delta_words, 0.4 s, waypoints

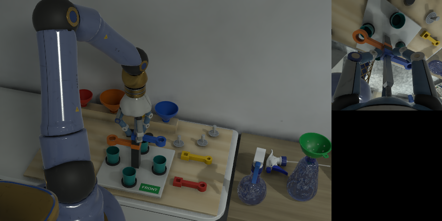R -38 987 1137, 3 100 -2, 97 -4 -25, 30, tips 0 -21 145, 21 11 146, -21 12 147. Base. Camera 1140, 3 62 78, 100 -5 0

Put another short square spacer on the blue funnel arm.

R left 30 up 22 away 6 ccw 1 open 7t500495501i502501500m497502500
